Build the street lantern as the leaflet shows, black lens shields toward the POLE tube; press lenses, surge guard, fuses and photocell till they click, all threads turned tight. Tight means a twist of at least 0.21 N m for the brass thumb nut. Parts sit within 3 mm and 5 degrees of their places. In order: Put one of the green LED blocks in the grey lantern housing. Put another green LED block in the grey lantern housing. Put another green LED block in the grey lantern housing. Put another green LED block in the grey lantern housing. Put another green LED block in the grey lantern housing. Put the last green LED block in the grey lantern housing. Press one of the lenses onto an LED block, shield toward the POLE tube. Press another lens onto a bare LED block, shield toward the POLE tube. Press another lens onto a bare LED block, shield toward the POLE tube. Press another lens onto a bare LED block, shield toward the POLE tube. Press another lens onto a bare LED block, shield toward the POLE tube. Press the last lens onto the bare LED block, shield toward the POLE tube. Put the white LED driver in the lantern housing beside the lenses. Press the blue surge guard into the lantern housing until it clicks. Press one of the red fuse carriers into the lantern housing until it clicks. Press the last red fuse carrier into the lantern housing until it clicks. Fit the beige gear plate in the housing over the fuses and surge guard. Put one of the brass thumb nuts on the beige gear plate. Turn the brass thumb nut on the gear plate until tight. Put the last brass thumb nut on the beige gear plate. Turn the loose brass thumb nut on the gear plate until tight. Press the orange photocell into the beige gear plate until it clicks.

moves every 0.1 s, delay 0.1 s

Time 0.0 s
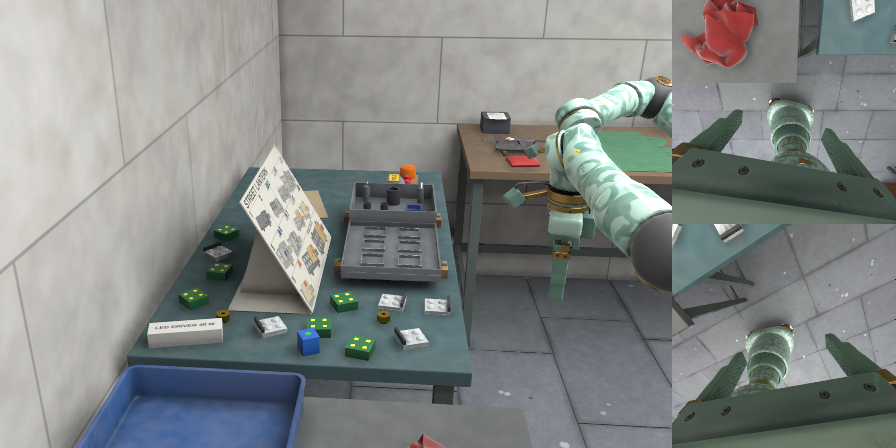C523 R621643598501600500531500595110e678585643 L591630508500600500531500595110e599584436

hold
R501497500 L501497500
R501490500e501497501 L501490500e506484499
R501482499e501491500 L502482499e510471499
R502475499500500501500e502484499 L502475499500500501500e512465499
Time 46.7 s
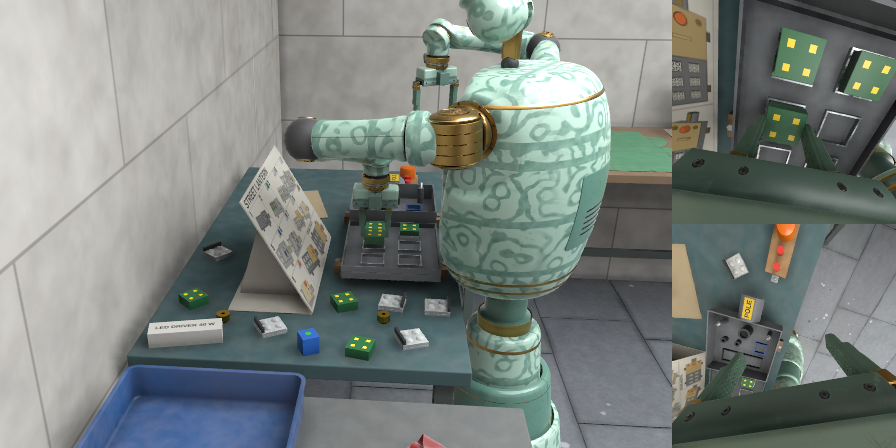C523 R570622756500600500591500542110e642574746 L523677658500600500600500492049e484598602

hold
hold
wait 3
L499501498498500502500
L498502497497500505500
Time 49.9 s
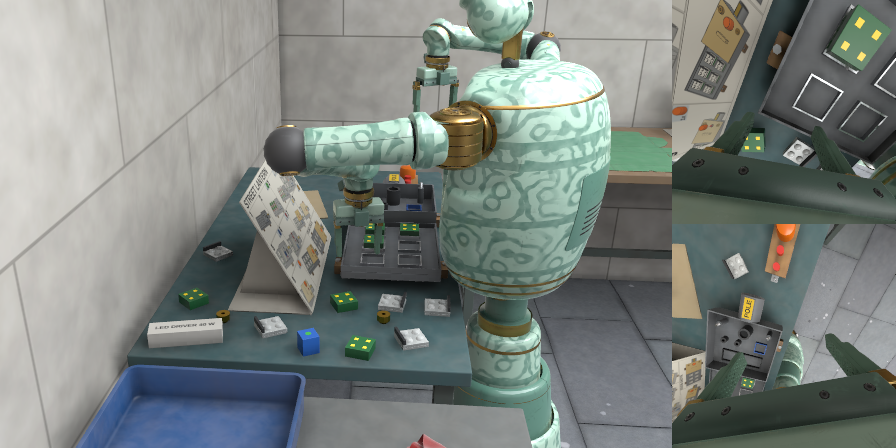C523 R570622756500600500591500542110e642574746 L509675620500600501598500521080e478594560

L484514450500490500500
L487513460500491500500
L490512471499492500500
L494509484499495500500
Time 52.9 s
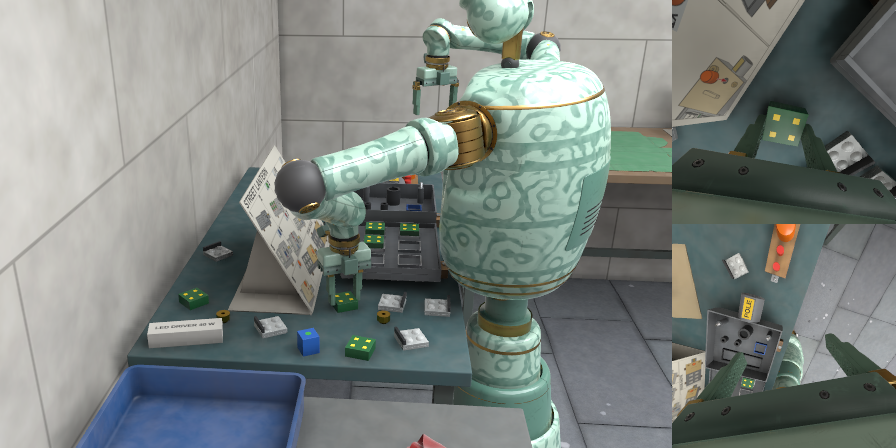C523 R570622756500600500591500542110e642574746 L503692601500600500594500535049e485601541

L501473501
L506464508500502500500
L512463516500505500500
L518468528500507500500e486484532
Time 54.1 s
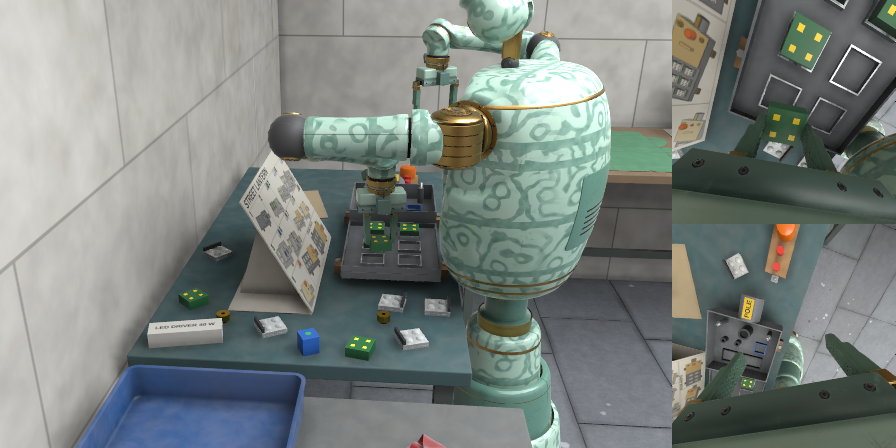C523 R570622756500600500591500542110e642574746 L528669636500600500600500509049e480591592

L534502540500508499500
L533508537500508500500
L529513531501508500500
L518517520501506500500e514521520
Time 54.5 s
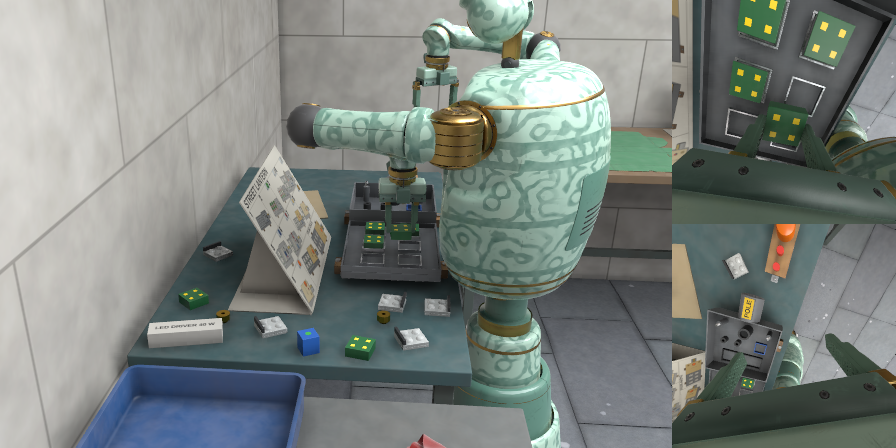C523 R570622756500600500591500542110e642574746 L542671652500600499600500497049e489594612

L508517509501503499500e506520506
L501512502
L500505500501501500500
hold
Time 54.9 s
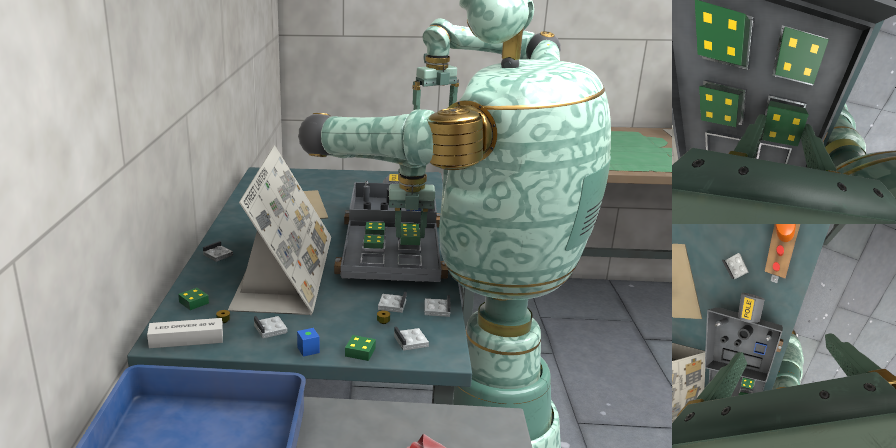C523 R570622756500600500591500542110e642574746 L545677656500600500600500492049e491599614

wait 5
L500499499
hold
hold
hold
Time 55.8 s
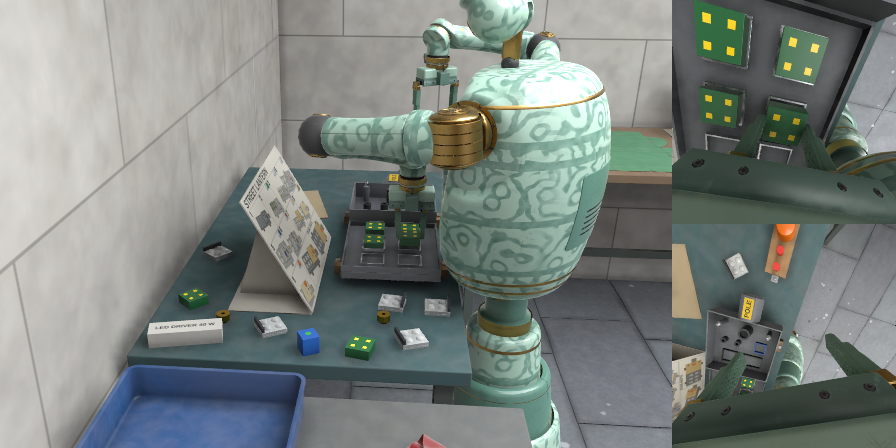C523 R570622756500600500591500542110e642574746 L545677656500600500600500492049e491599614

L499501500502500502500
L499503499504500504500
L500505499504500503500
L501505499
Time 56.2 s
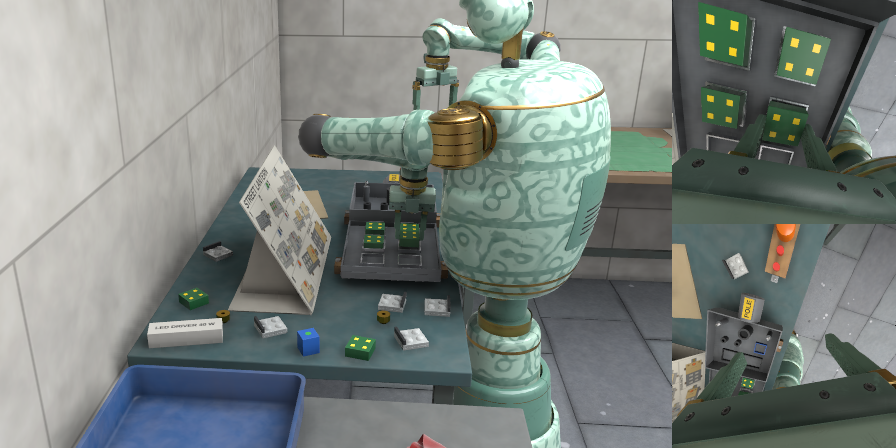C523 R570622756500600500591500542110e642574746 L545678656496600504600504492049e491600614

L501504499
L501503498
L501504499497500498500
L500506500495500496500
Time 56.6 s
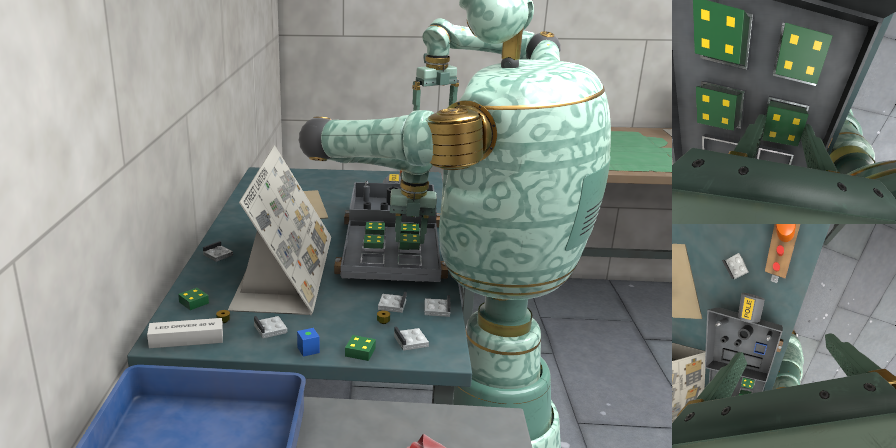C523 R570622756500600500591500542110e642574746 L545680656497600503600503492049e491601614

L500505500496500497500
hold
L500500500
hold
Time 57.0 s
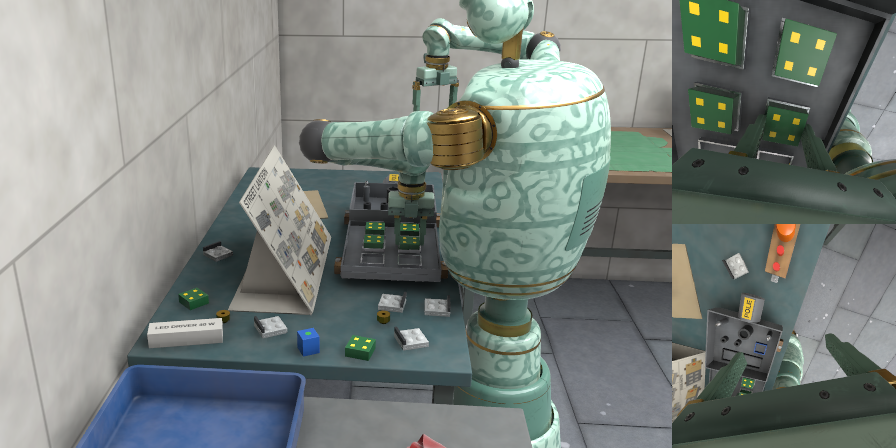C523 R570622756500600500591500542110e642574746 L545681656500600500600500492049e491602614

L500500500500500500517
hold
hold
hold
L500497499
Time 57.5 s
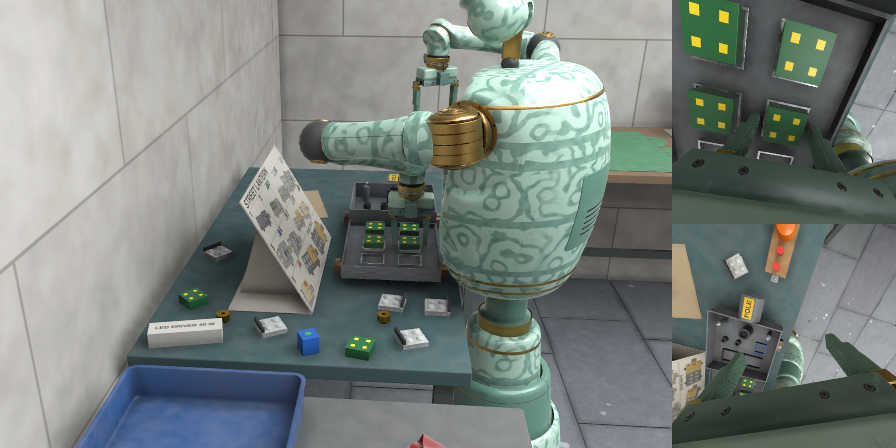C523 R570622756500600500591500542110e642574746 L545681656500600500600500492066e491602614

L500486499
L498473499500499500514
L487464495501496500500
L475460490502493500500
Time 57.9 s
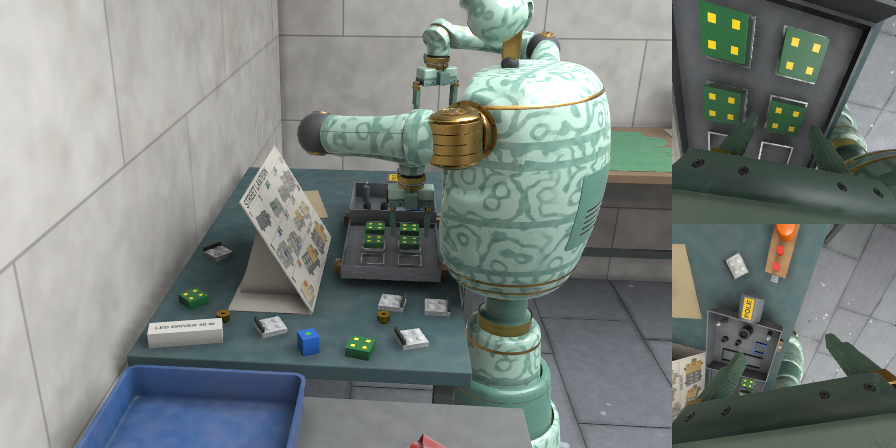C523 R570622756500600500591500542110e642574746 L543672655500600500600500494080e489595612

L465459486502492500500
L461462484502492500500
L458464483502492500500
L457466483502492500500e486480448
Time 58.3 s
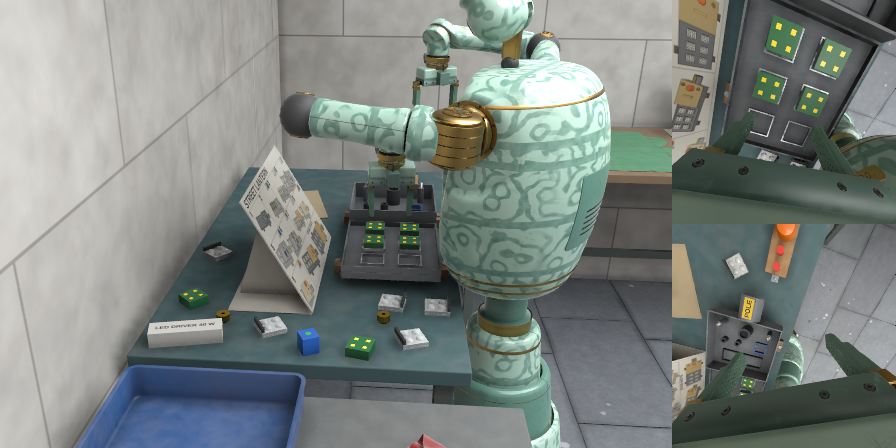C523 R570622756500600500591500542110e642574746 L527655649500600504600500506080e481582594

L455468482502493501500e490485448
L454469482502493501500e494486449
L453471482502492501500
L452471482502492501500
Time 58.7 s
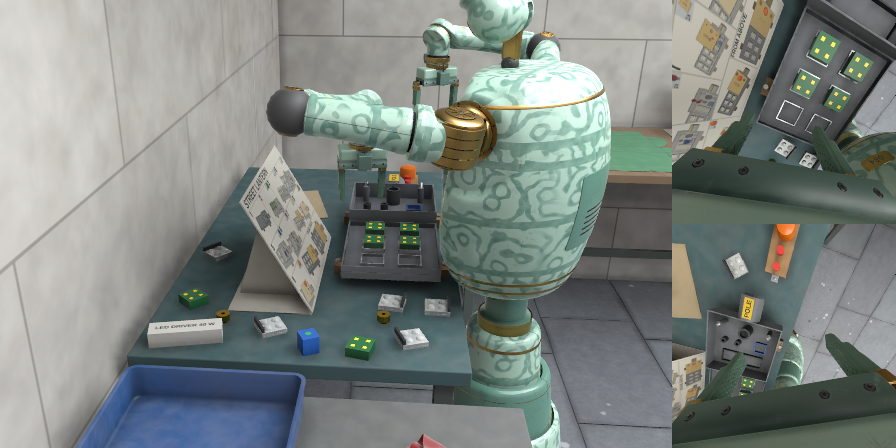C523 R570622756500600500591500542110e642574746 L509642641499600508599500516080e478576573

L452473481502492501500
L451474480502492501500
L450476481502492501500
L449477481502492501500
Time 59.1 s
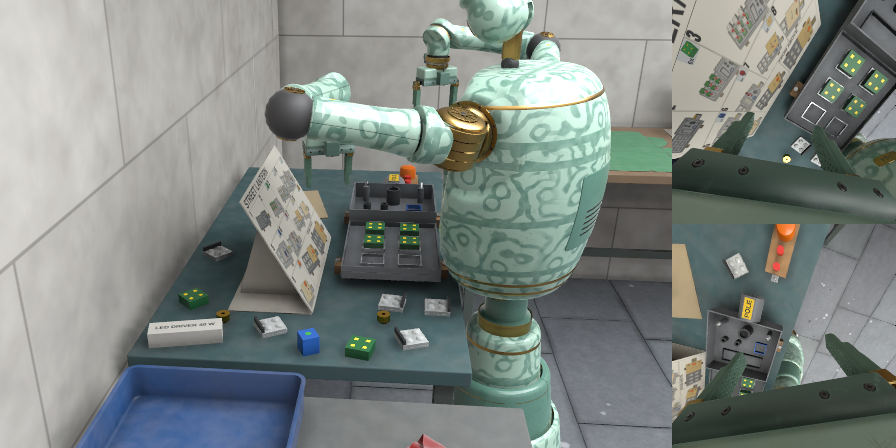C523 R570622756500600500591500542110e642574746 L488631633497599511596500527080e480573555

L450481481502491501500
L449483480502491501500
L448486479502491502500
L446488479502491502500
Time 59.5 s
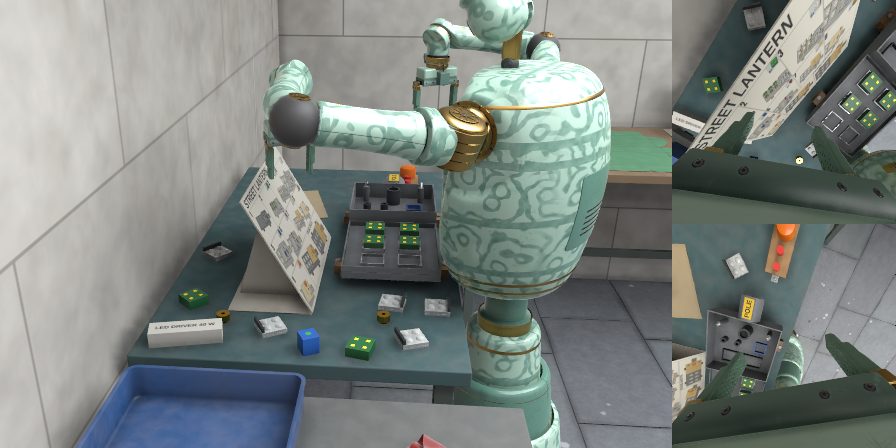C523 R570622756500600500591500542110e642574746 L467624625495599514592499539080e483574546

L445493479503491502500
L445498479503491502500
L447505479502491502500
L447512479502491502500
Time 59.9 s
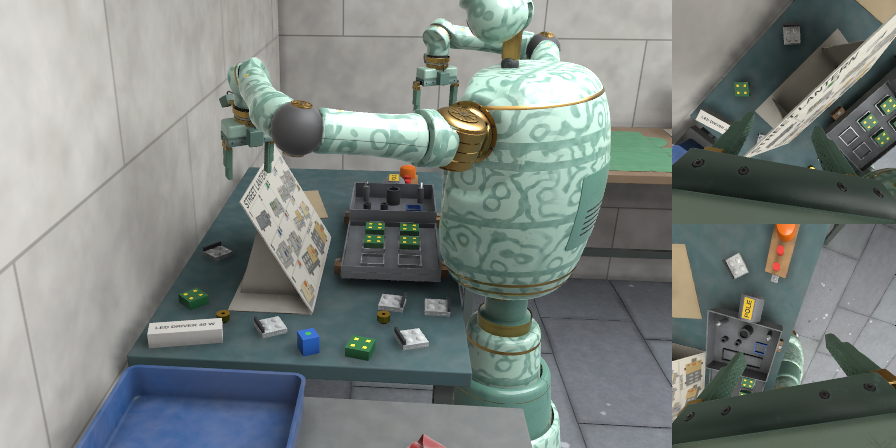C523 R570622756500600500591500542110e642574746 L445623615491598517586499551080e484577543

L451522481502491503500
L454531483502492503500
L462540486502493502500
L469546488502494502500e496516507
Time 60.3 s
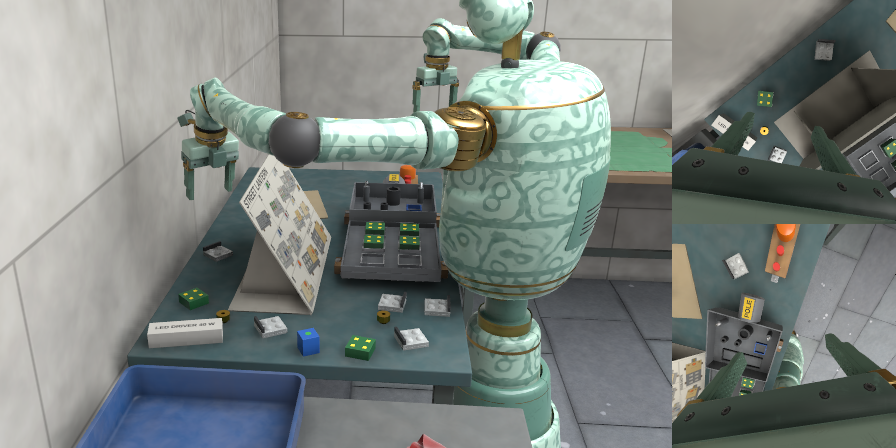C523 R570622756500600500591500542110e642574746 L426635608487597519580499560080e482583544

L477552491501495502500
L483555494501496502500
L489559497501496502500
L493558498
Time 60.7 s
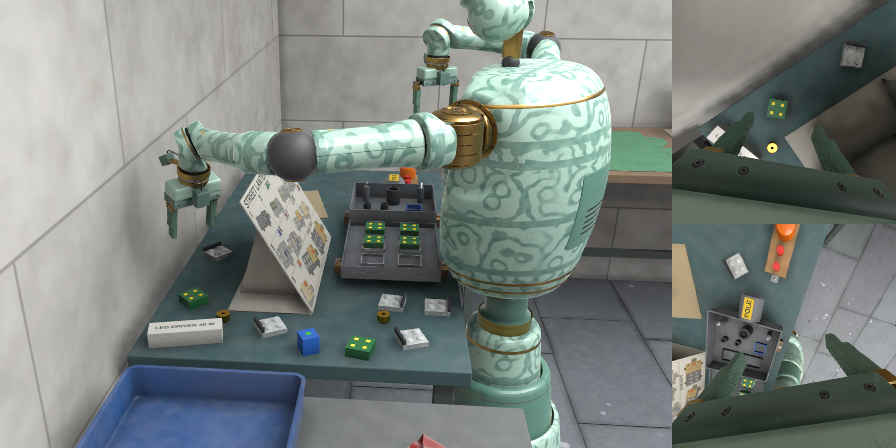C523 R570622756500600500591500542110e642574746 L418657604484597519576499565080e481592548

L498556500
L500552500500499501500
L501543501
L501529501
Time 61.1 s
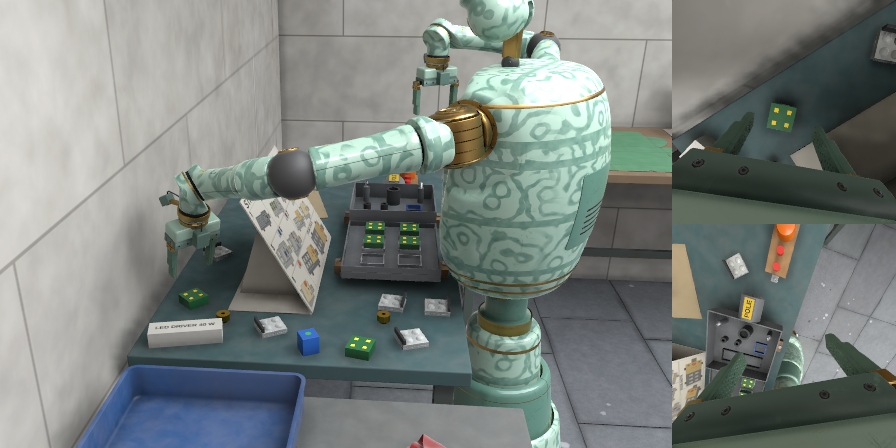C523 R570622756500600500591500542110e642574746 L417678604483597519575500566080e481601552

L501515502
L501505501
hold
hold
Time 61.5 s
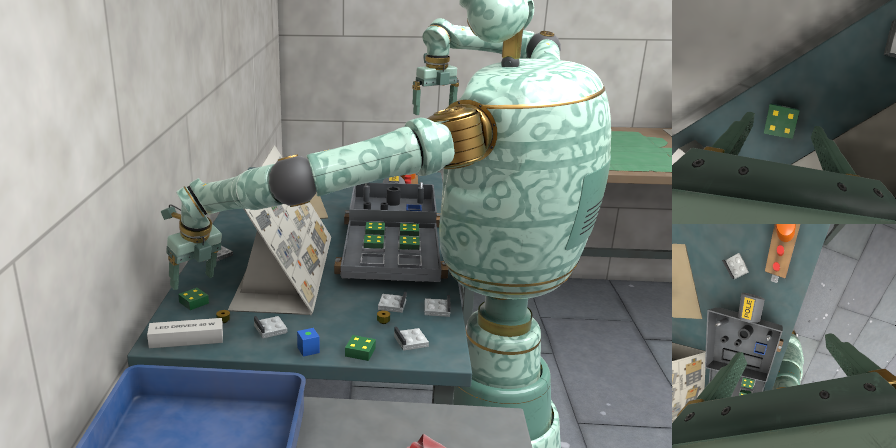C523 R570622756500600500591500542110e642574746 L417682604483597519575500566080e481603553

hold
L501508499e499501502
L501516498e500505504
L501520498501500500500e500509505
L501518499
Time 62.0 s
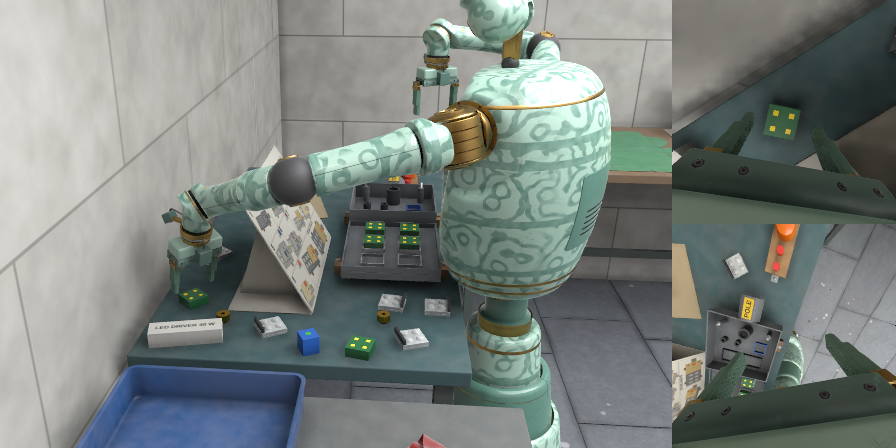C523 R570622756500600500591500542110e642574746 L417686604483597519575500566080e481605555

L501515498
L501510500
hold
L500501500
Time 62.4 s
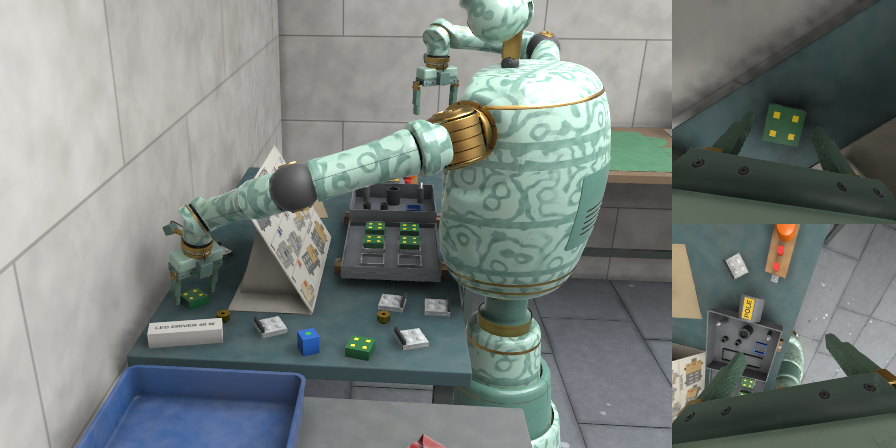C523 R570622756500600500591500542110e642574746 L417692604483597520575500566080e481608556

hold
L500499500500500500460
L500499500500500500460
L500499500500500500460
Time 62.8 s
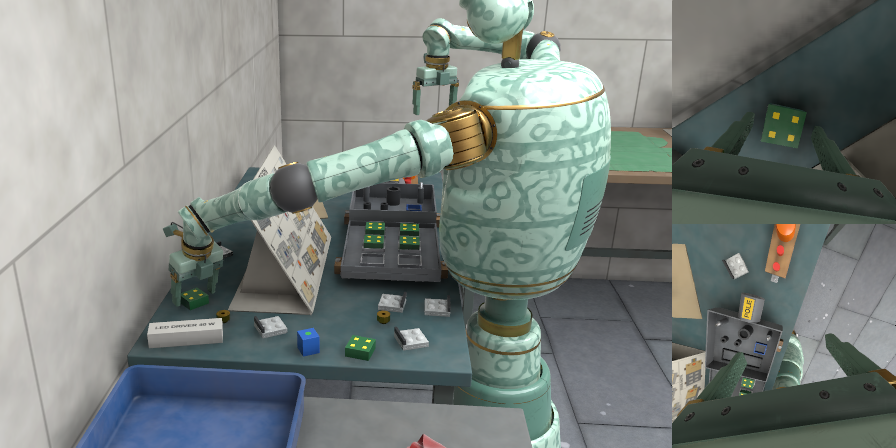C523 R570622756500600500591500542110e642574746 L417692604483597520575500566050e481608556

L501500499500500500460
L501500499500500500490
L500500499500500500490
L500500500500500500490
hold
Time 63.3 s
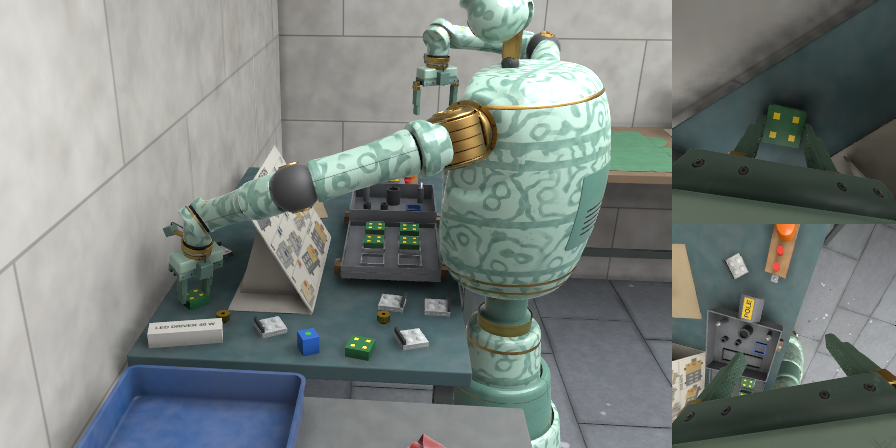C523 R570622756500600500591500542110e642574746 L417692604483597520575500566049e481608556

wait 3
L500486500
L500470500
L500454500
L501446500
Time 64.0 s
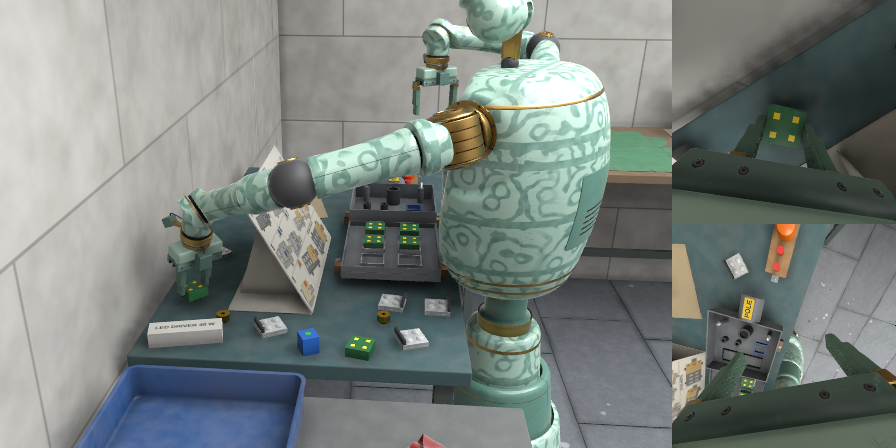C523 R570622756500600500591500542110e642574746 L417681604483596520575500566049e481602552

L501441500
L500441500e500472489
L500441500
L500443500
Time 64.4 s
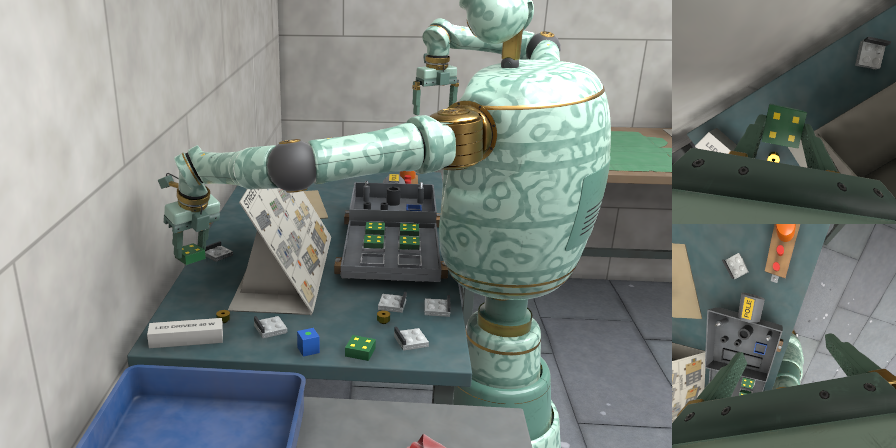C523 R570622756500600500591500542110e642574746 L417657604483596520575500566049e481591546

L501451500
L500461499
L500477500
hold
